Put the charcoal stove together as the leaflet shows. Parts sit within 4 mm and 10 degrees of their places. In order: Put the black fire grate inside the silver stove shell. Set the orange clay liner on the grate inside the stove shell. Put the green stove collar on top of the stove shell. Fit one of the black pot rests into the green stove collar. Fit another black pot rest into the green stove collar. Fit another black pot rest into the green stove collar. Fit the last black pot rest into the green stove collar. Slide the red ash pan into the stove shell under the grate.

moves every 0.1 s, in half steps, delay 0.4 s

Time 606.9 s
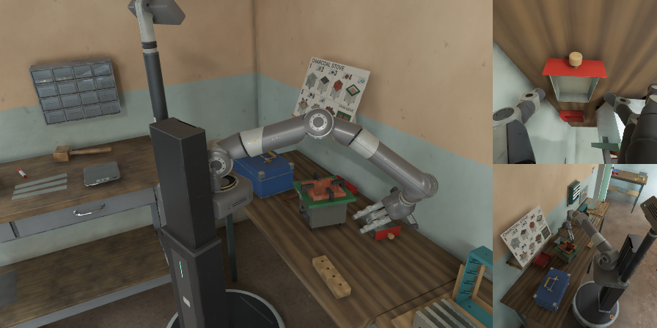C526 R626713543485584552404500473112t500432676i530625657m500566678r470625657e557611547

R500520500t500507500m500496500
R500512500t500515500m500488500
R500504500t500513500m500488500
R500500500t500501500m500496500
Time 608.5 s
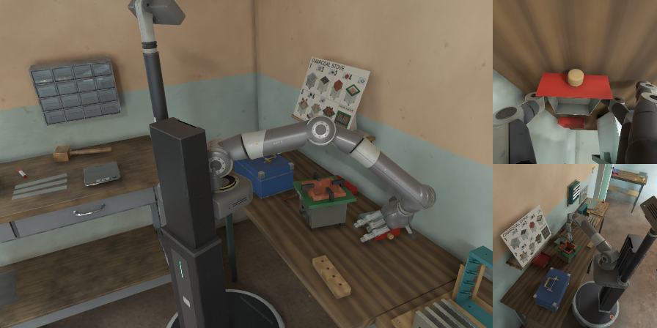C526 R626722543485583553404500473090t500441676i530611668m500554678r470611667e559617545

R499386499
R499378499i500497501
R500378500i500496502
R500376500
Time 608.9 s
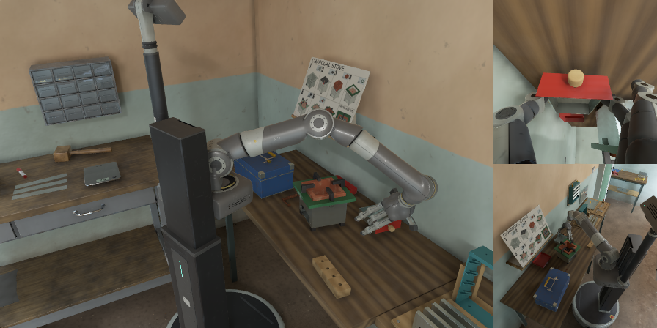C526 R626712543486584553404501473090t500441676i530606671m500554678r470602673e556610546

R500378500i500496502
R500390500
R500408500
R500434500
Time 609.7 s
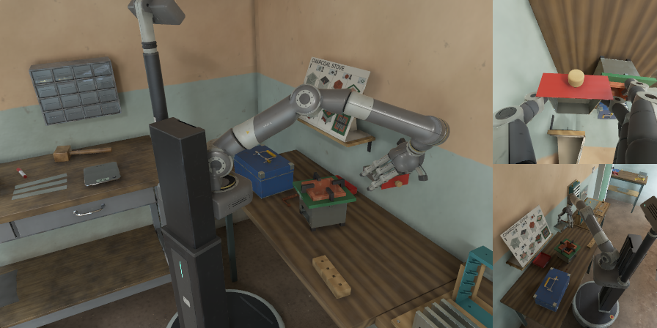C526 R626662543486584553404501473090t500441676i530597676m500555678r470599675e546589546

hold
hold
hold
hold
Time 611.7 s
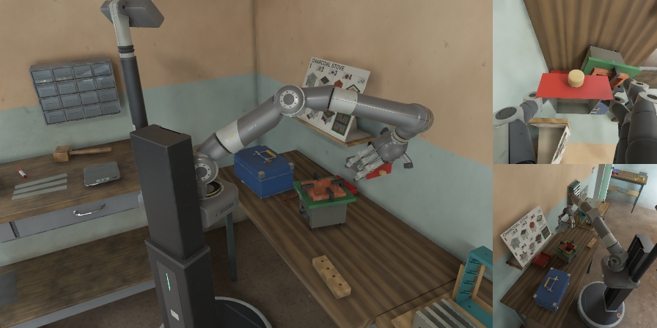C526 R610656551478584550408500460090t500441676i530595676m500555678r470599675e530588542

B431496562
B432496562
B433496561
B436496558
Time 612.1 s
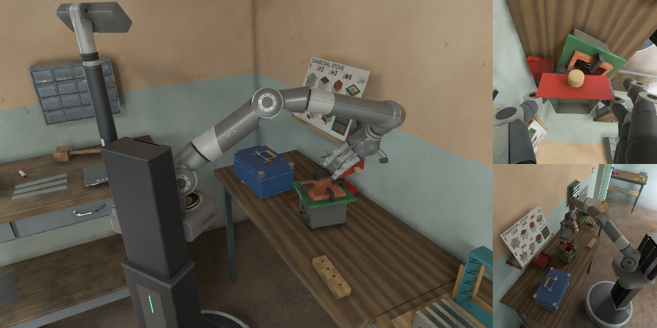C526 R586656559469584545417500444090t500441676i530595676m500555678r470599675e510588536

R501500499 B439496555
B444497551
B449497545
B456498540
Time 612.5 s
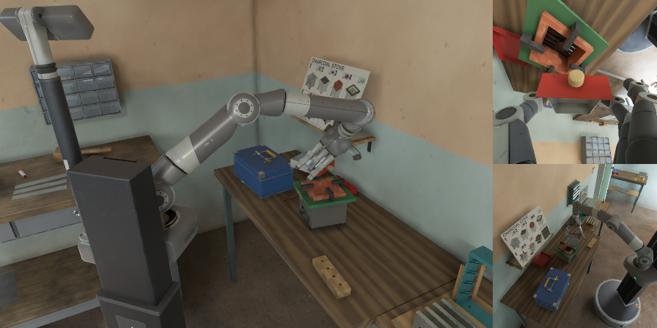C526 R560656562461584538430500429090t500441676i530595676m500554678r470599675e489588524

B462498533
R501498499 B470498526
B479499519
R501500501 B487499510
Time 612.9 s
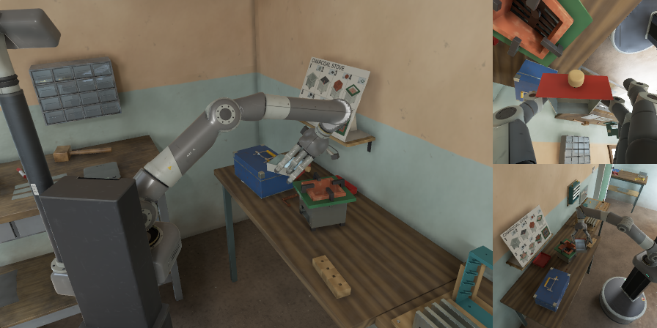C526 R538656560455584532443500418090t500441676i530595676m500555678r470599675e475588511

R503502500
hold
hold
R499498501
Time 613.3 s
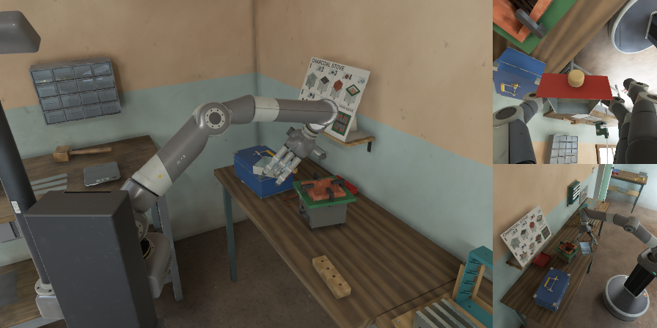C526 R527656557453584528450500413090t500441676i530595676m500555678r470599675e468588503

hold
hold
hold
hold
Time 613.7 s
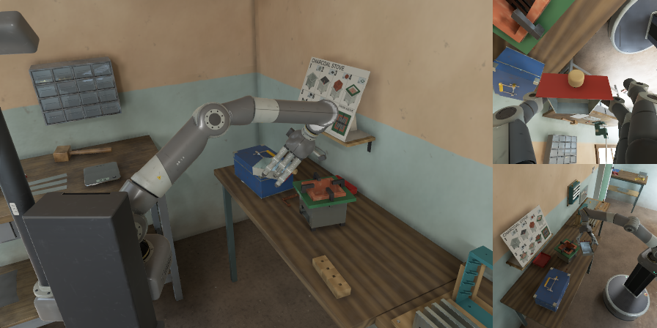C526 R527656556453584527450500413090t500441676i530595676m500554678r470599675e468588502

hold
R496504499500488500500 B500500500
R489512497500474500500
R480524497500456500500
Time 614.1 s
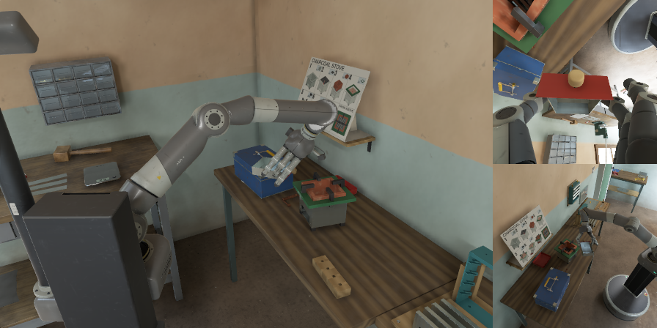C526 R526656557453584527451500413090t500441676i530595676m500555678r470599675e467588502

R472530497500440500500
R467534499500430500500
R466536497500426500500
R465536499500424500500
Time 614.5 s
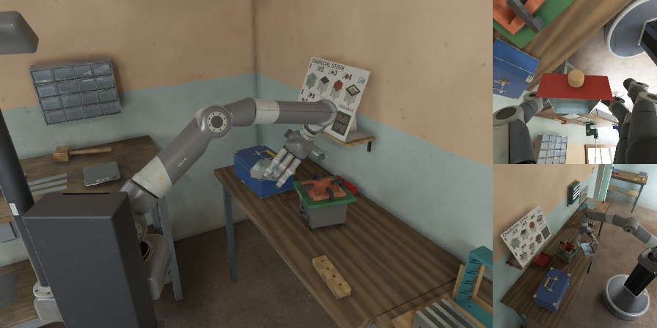C526 R525658556449584520463500407090t500441676i530595676m500555678r470599675e469590503

R466536500500424500500
R469536500500424500500
R470536502500424500500
R472534503500424500500
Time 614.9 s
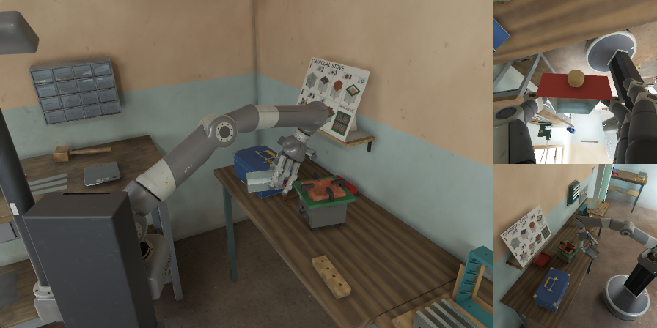C526 R518666555447584492516501401090t500441676i530595676m500555678r470599675e471598507

R475534503499424499500
R477534503499424499500
R480534506500426500500
R485534507501426499500
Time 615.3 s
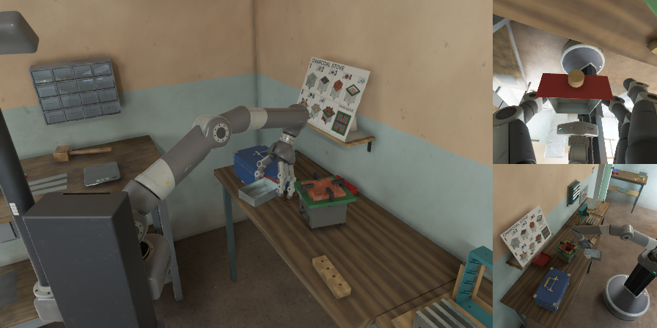C526 R511675554460584464568501427090t500441676i530595676m500555678r470599675e466601514

R487534504501426499500
R490534504500426497500
R493534507500424497500
R497534509500424500500e472460483
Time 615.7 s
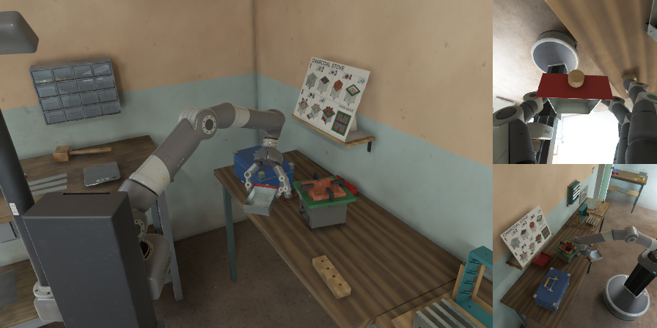C526 R507683555487584448597501477090t500441676i530595676m500555678r470599675e456596520

R500536508500426500500e480462478
R506538506501426499500
R507538507501426499500
R511538508500426500500
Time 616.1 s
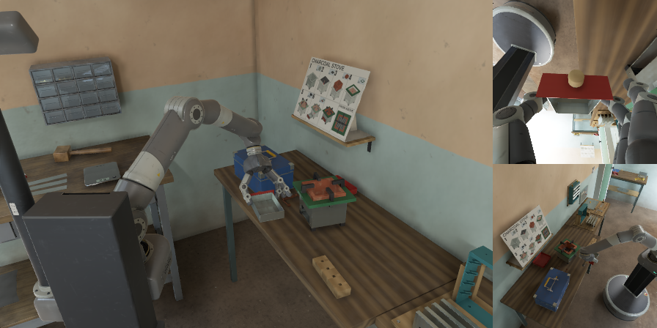C526 R506691557519584449594500535090t500441676i530595676m500555678r470599675e446587520

R520540508501426501500
R527540510503424500500
R531540508501426499500
R535538510501434499500e523498486
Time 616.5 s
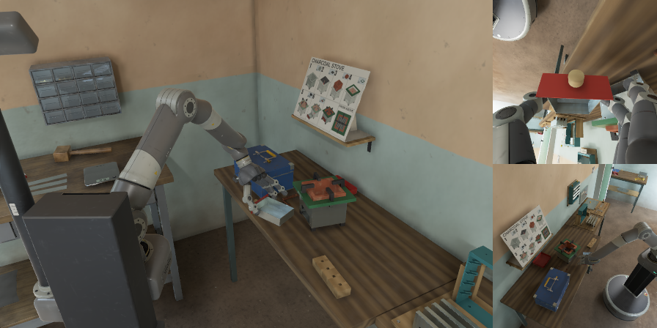C526 R508700559544584468559500580090t500441676i530595676m500555678r470599675e442579515

R538540510501442499500
R533538507501460501500
R523528503501480501500
R516514501501492499500
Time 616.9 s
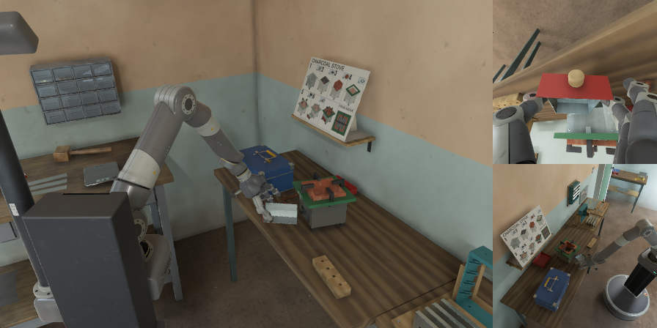C526 R514709562554584497506500600090t500441676i530595676m500555678r470599675e442575511

hold
hold
hold
hold
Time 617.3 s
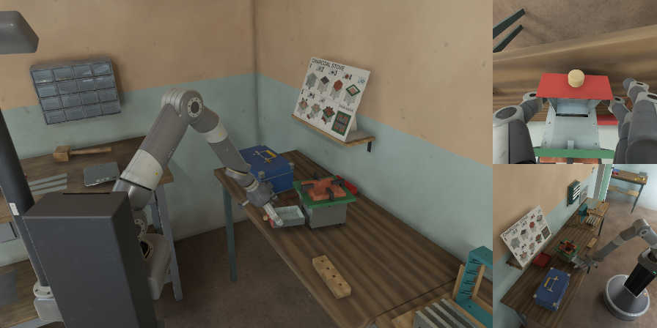C526 R520716564552584511479500598090t500441676i530595676m500555678r470599675e447578511

hold
R500496500
R501496501
hold
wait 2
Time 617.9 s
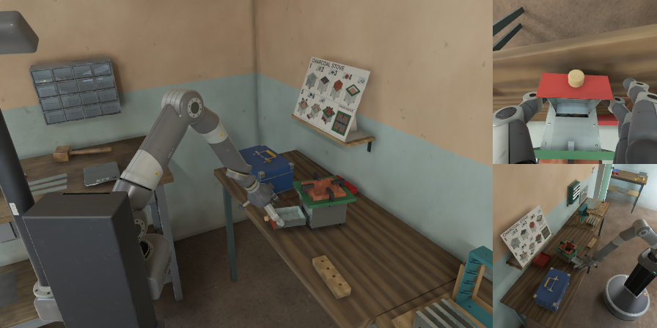C526 R521717564553584512479500598090t500441676i530595676m500555678r470599675e447578511

hold
R503500497500500497500
R504500496501498496500
R506500497501498496500
R507500499501498496500
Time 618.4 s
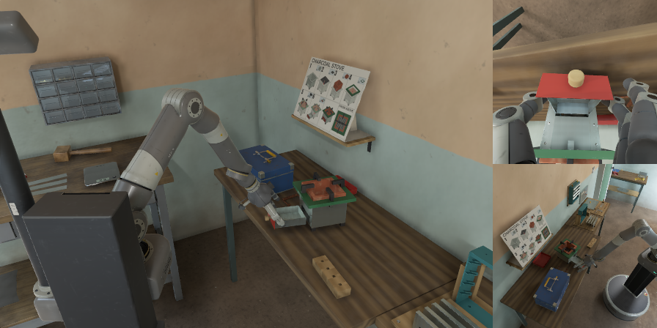C526 R521716564553584512480499598090t500441676i530595676m500555678r470599675e447578511

R508500500
R510500501501498499500
R511498500
R511500500
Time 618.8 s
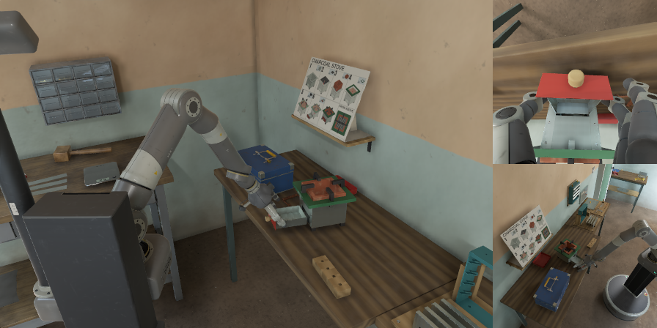C526 R522717563555583512479499598090t500441676i530595676m500555678r470599675e446578513

R511498503
R510498504
R507498501
hold
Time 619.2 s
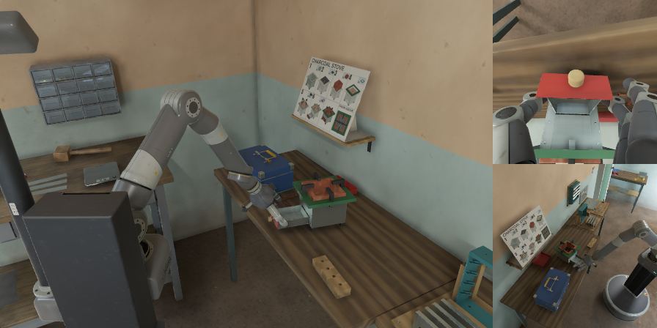C526 R524717563555582514477499597090t500441676i530595676m500555678r470599675e446579513

hold
R516498504
R534498508
R548500511
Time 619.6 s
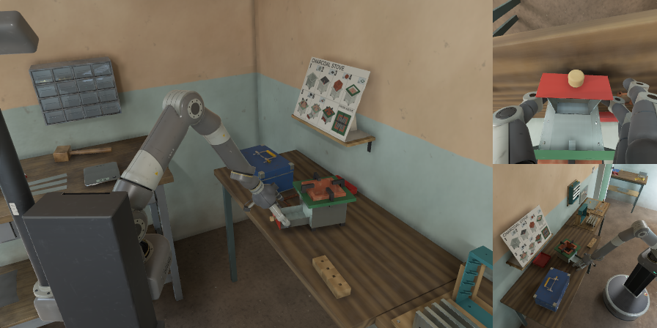C526 R526717564555582514477499597090t500441676i530595676m500555678r470599675e447580513

R552500512
R552498512
R550496512501500499500
R540498508
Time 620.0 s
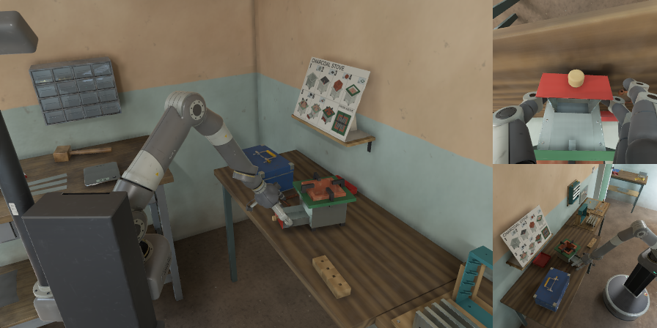C526 R530717565555582514477499597090t500441676i530595676m500555678r470599675e450581513

R527502507t500523498m500467495
R513502504t500508500m500488500
R504500501t500499500m500501500
Rt500498500m500502500
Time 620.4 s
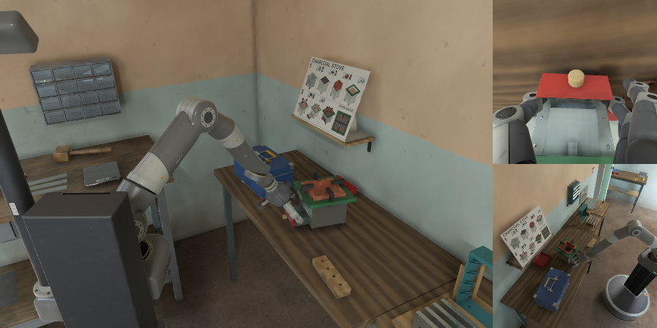C526 R541717567555582514478499597090t500441676i530595676m500555678r470599675e458586511

R499498499500500500500
hold
R497494500t500488500i500530481m500499500r500524483
R490484499500500494500t500492501i500528483m500493500r500524484
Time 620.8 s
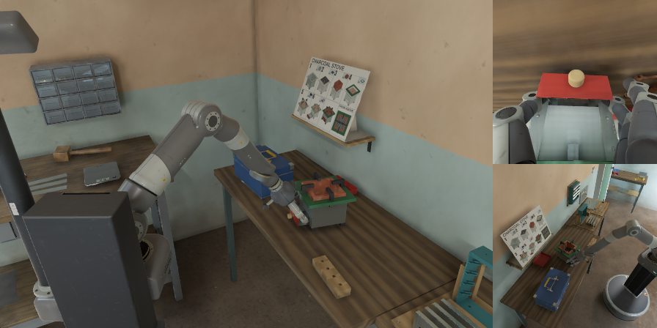C526 R545718568556582514478499597092t500440676i530595676m500556678r470599675e460588510

R479472496501502490500t500499501i500516490m500491500r500514491
R465464490503502486500t500510501i500494504m500478498r500495503e431468525
R456464482501502482500t500512500i500492506m500486499r500492506e422468525
R454484469501502484500t500500498i500508493m500515500r500508493
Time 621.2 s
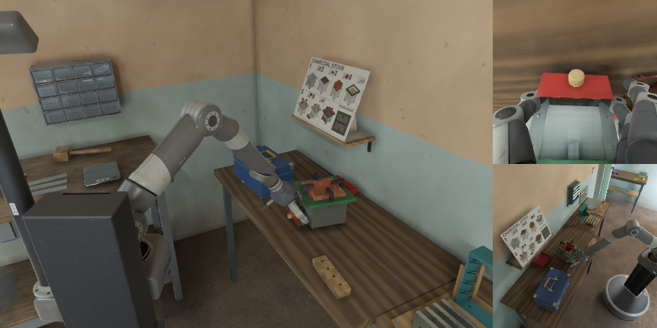C526 R545717568556582514478499597097t500437676i530600673m500558678r470602673e460588510

R460508461501502490500t500496498i500511491m500523501
R483530461500500492500i500511491
R504540467501500493500
R521530484501500496500t500499500i500502499
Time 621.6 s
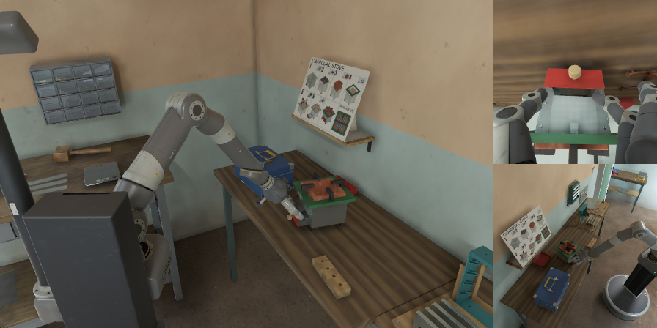C526 R538710566564576515478500598079t500438677i530613666m500541677r470613666e446581515

R534514500
R544512504
R547514507
R547514504m500494502
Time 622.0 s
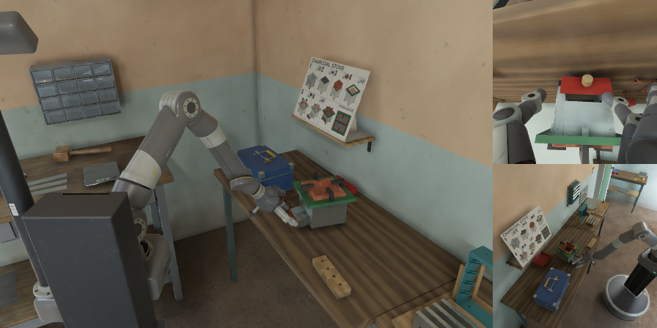C526 R534714558569571515479500598106t500435676i530624657m500564678r470624657e445581516

R544516504m500494503
R535520501m500494503
R524514501m500497501
R507498501
